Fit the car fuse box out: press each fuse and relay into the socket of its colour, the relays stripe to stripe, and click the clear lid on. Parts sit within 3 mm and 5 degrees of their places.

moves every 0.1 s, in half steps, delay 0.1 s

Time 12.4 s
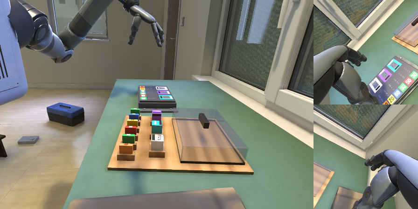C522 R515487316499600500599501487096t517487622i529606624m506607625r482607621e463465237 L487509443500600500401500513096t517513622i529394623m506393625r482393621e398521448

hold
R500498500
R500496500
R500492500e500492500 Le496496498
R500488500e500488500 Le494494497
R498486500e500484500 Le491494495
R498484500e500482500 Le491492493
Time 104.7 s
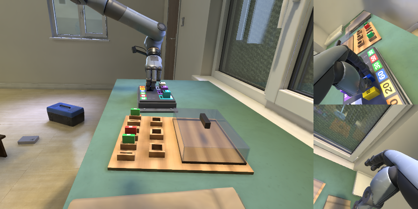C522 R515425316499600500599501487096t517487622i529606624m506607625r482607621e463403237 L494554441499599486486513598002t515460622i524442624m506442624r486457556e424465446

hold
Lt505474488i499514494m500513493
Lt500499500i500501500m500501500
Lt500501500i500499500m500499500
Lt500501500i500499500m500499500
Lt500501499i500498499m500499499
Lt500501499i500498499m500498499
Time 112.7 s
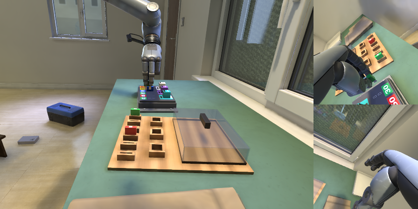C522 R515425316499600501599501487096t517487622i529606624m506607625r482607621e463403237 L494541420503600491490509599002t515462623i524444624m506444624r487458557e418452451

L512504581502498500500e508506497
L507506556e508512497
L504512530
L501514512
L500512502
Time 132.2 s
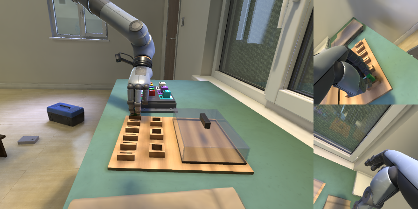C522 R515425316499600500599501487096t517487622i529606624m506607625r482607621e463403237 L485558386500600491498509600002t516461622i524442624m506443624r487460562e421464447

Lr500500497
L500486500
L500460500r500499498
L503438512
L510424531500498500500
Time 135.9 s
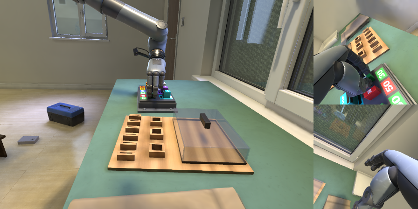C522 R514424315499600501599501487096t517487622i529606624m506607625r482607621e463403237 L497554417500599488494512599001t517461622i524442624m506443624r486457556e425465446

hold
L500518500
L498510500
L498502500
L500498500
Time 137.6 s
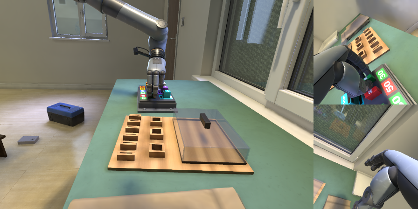C522 R515425316499600500599501487096t517487622i529606624m506607625r482607621e463403237 L497553418500599488494512599008t516465622i525439624m506441625r486457556e424464446

Lt501510501i501491501m500491500r500503506
Lt501510502i501494501r500502507
Lt501509502i500500501m500498501r500501506
Lt500509501i500501500r500500504
L498502502t500509501
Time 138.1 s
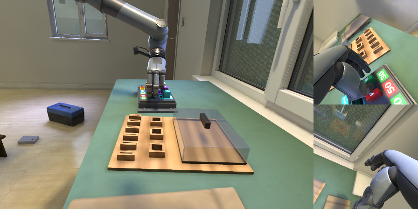C522 R515425315499600501599501487096t517487622i529606624m506607625r482607621e463403237 L498553417500599488494512599022t517471623i525431625m506432625r487460565e424464446

L498500502t500510502r500500501
L498498502r500500501
L498482502t500509501e497482506
L500460502500498500500e495466513
L507454491500488500500t500506500e489464513
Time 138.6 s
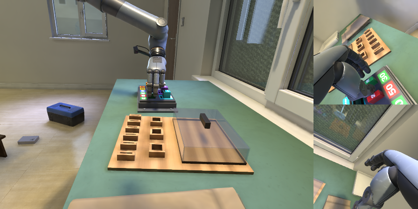C522 R515425316499600501599501487096t517487622i529606624m506607625r482607621e463402237 L498550417500599488494512599028t517477624i525432625m506432625r487460567e424460448

L515464474502476500500t499500500e489468511
L522476463502468502500t500495500e493472509
L527486457502466502500t500494500
L529496454502464500500
L529500454502464500500
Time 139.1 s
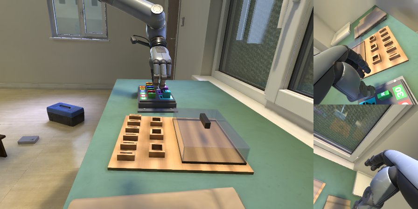C522 R515425316499600500599501487096t517487622i529606624m506607625r482607621e463403237 L504543407502600491465509593027t517475624i525432625m506432625r487460567e422453450

L527498457502466500500
L527498457502466500500
L527500457502464500500
L529500454502464502500
L529498452502466502500
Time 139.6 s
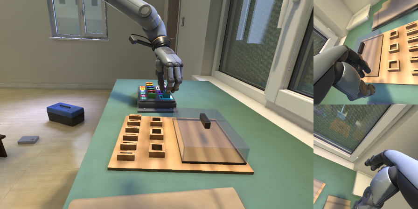C522 R515425316499600500599501487096t517487622i529606624m506607625r482607621e463403237 L511543397503600494439507579026t517475624i525432625m506432625r487460567e427451450

L528498450502466500500
L526500451502466500500
L529500454502464500500
L531498456502464500500e493586461
L531500458502464502500
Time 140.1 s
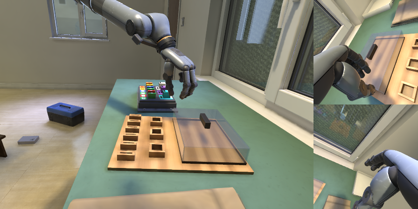C522 R515425316499600500599501487096t517487622i529606624m506607625r482607621e463403237 L520542383503600497414504552026t517475624i525432625m506432625r487460567e425472442

L531500456502464502500
L531500456502464502500
L531498456502466502500
L529498454502466502500
L529500454502466502500
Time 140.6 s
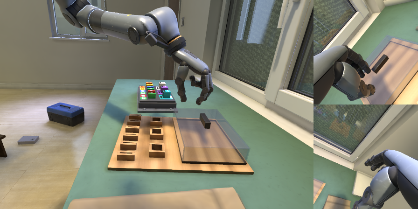C522 R515425316499600500599501487096t517487622i529606624m506607625r482607621e463403237 L528542372501600499403502523026t517475624i525432625m506432625r487460567e430490427

L529502456500464502500
L526508461500470502500
L519516472500482500500
L510516485502492500500
hold
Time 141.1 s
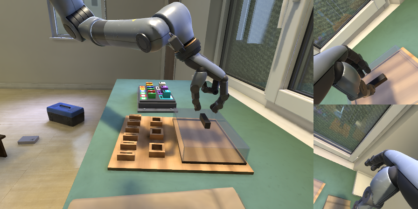C522 R515425316499600500599501487096t517487622i529606624m506607625r482607621e463403237 L535545362500600500400500498026t517475624i525432625m506432625r487460567e436497414

L500500498
hold
hold
L496506500500498500500
L494516499
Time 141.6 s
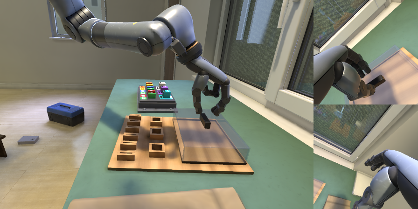C522 R515425316499600500599501487096t517487622i529606624m506607625r482607621e463403237 L535546362500600501400500497026t517475624i525432625m506432625r487460567e436498413

L496526498
L498530500
L500522500
L500508500
hold
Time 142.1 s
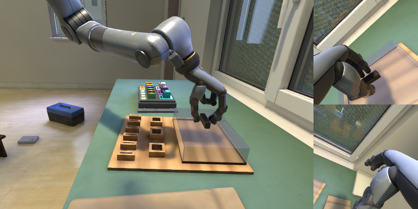C522 R515425316499600500599501487096t517487622i529606624m506607625r482607621e463403237 L534552362500600501400500496026t517475624i525432625m506432625r487460567e435499412

hold
Lt500496500i500503500m500503500
Lt500494500i500505500m500506500
Lt500494500i500505500
Lt500494500i500505500m500506500
Lt500494500i500505500m500506500
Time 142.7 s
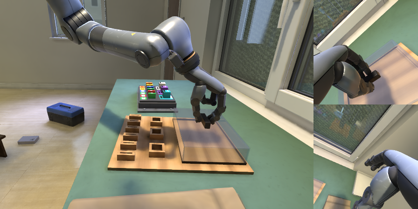C522 R515425316499600500599501487096t517487622i529606624m506607625r482607621e463403237 L534552362500600501400500496014t517468624i525438625m506438625r487460567e435499412

Lt500494500i500505500m500501500
Lt500497499i500501500m500502499
Lt502478491i499510496m500512494r500500498
Lt506460479i498520491m500521489r500500497
Lt509451466i498527486m500527483r500500497
Lt509452467m500526484r500500497
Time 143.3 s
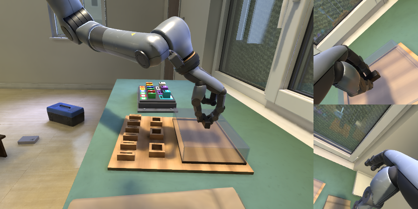C522 R515425316499600500599501487096t517487622i529606624m506607625r482607621e463403237 L534552362500600501400500496007t516464623i525440624m506440625r487460564e435499412

Lt509452468m500527484r500500497
Lr500500497
Lt510452468r500500497
hold
L500496500i498527486r500499497
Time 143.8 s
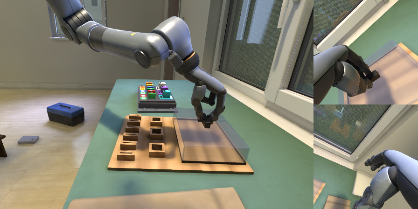C522 R515425316499600500599501487096t517487622i529606624m506607625r482607621e463403237 L534552362500600501400500496007t516464623i525440624m506440625r487460560e435499412

L500476500
L500450500
L500424502500498498500r500499499e510486517
L495410511
L482428538500498500500
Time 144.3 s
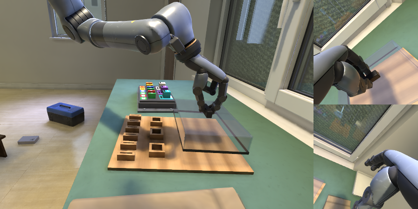C522 R515425316499600500599501487096t517487622i529606624m506607625r482607621e463402237 L534539362501600500400501495007t516464623i525440624m506440625r487458557e436496415

L470456570
L462482589500498500500
L459494595498496500500
L457500598
L459500595500498500500
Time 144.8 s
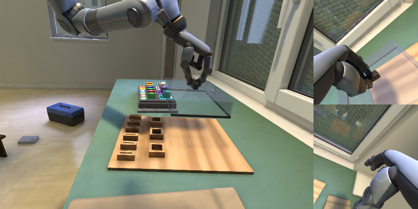C522 R515425316499600500599501487096t517487622i529606624m506607625r482607621e463403237 L524531383501600499400501493007t516464623i525440624m506440625r487458557e420489429

L459500594502496500500
L459500594502496500500
L459500595500496500500
L459500595
L459500595500498500500e442450523
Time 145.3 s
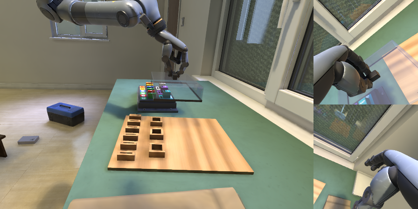C522 R515425316499600501599501487096t517487622i529606624m506607625r482607621e463403237 L511531412501600499400501490007t516464623i525440624m506440625r487458557e401478438

L461500595502496500500e446450519
L460500591
L464502583500498500500
L473510562
L484518536
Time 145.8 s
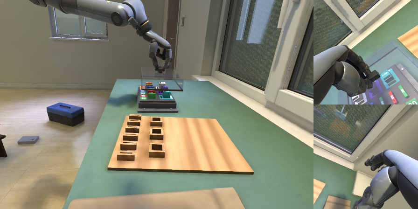C522 R515425316499600500599501487096t517487622i529606624m506607625r482607621e463402237 L501532435502600500401502488007t516464623i525440624m506440625r487458557e388467441

L494518515
L498516504
L500510498
hold
L500498500
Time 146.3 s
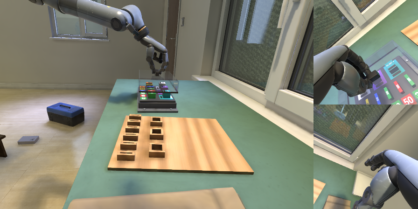C522 R515425316499600500599501487096t517487622i529606624m506607625r482607621e463402237 L500536437501600500401501488007t516464623i525440624m506440625r487458557e388468441

hold
Lt511452467m500527483r500499500
hold
L500506500
L498520500502498500500
L496528502
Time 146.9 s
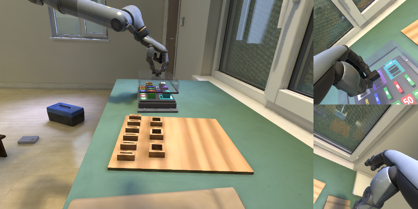C522 R515425316499600500599501487096t517487622i529606624m506607625r482607621e463402237 L500538437502600501401502488007t516464623i525440624m506440625r486457557e388469440

L496526502502498498500
L498516502
L498506498
hold
hold
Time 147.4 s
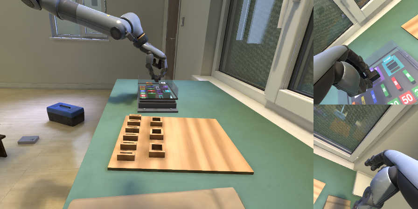C522 R515425316499600500599501487096t517487622i529606624m506607625r482607621e463402237 L500542438502600501401503487007t516463623i525440624m506440625r486457557e388472438

L500498500
hold
L500500502498504502500
L500502502
L498504502
L498504500
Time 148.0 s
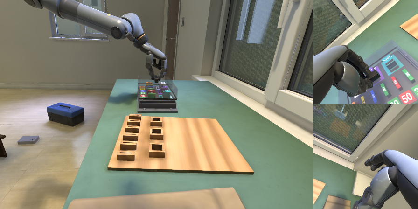C522 R515425316499600500599501487096t517487622i529606624m506607625r482607621e463402237 L500543438501600500401501489007t516463623i525440624m506440625r486457557e388471439

L500506500
L500508498
L500510498
L500508500
hold
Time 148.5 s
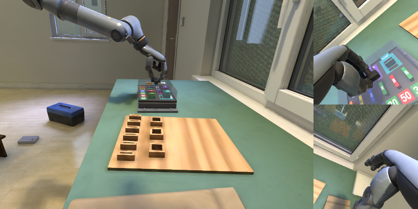C522 R515425316499600500599501487096t517487622i529606624m506607625r482607621e463402237 L500545438501600501401502489007t516464623i525440624m506440625r486457557e389472439

hold
hold
L500512500
L500522500
L498530500
L498538500t509452467i498527487m500526484
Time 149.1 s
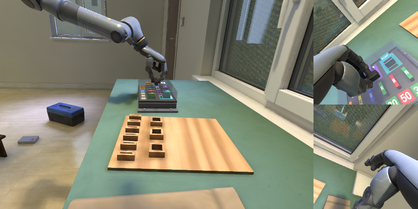C522 R514424315500600501599501487096t517487622i529606624m506607625r482607621e463402237 L500545438503600501401503489006t516464623i525440624m506440624r486457557e389473438

hold
L498536502
hold
L500532502
L500518502
L500504502
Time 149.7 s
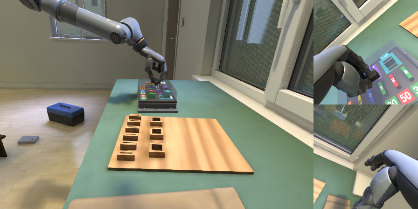C522 R514425315500600501599501487096t517487622i529606624m506607625r482607621e463402237 L500545438503600501401503488007t516464623i525441624m506441624r486457557e389473438

L500498502
L500494500
L500494500
hold
hold
R500500500 L500494500
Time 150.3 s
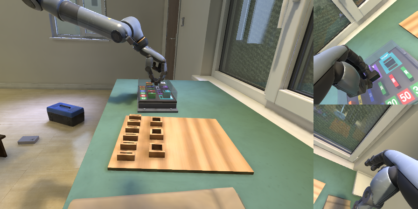C522 R515425316499600500599501487096t517487622i529606624m506607625r482607621e463402237 L500545438501600500401501488007t516464623i525440625m506440624r486457557e389472438

Lt507461479i498521491m500521489
L500498500t502485495i499507498m500508497
L500500500t500501500i500499500m500499500
R498500498 Li500499500
L500498500t500501499i500498499m500498499
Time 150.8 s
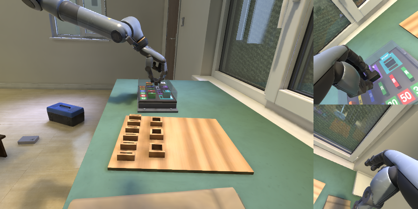C522 R515425316499600500599501487096t517487622i529606624m506607625r482607621e463402237 L500545438502600501401502489011t516467623i525439625m506439625r486457557e389472438

L500484500t500501499i500498499m500498499
L498462500t500506500i500495500m500495500r500501501
L498436500t500512500i501490500m500490500r500501505
L498418500t501515500i501486500m500486500r500503507
L498410500t501516500i502484500m500484500r500502507
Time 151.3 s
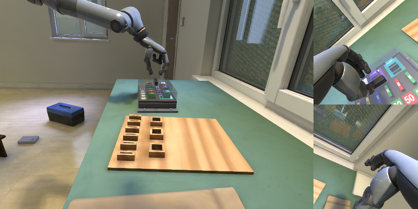C522 R515425316499600500599501487096t517487622i529606624m506607625r482607621e463402237 L500532438502600501401502488033t516478623i526428624m506428624r487459561e387465442

L500412500t500515500i501484500m500485500
L500430498i501491500m500491500r500500503
L500452500
L500476500e501484506
hold
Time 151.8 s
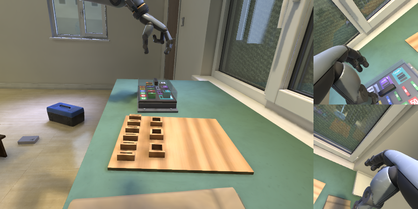C522 R515425316499600500599501487096t517487622i529606624m506607625r482607621e463402237 L500515438502600500401502489062t516493623i527414624m506414624r487460567e385457444

hold
hold
hold
hold
hold
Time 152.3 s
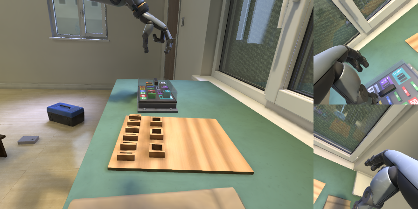C522 R515425316499600500599501487096t517487622i529606624m506607625r482607621e463402237 L500515438502600500401502489062t516493623i527414624m506414624r487460567e386457444

hold
hold
hold
hold
hold
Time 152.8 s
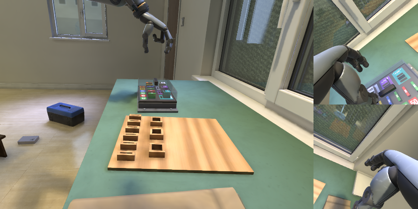C522 R515425316499600500599501487096t517487622i529606624m506607625r482607621e463402237 L500515438502600500401502489062t516493623i527414624m506414624r487460567e386457444

done
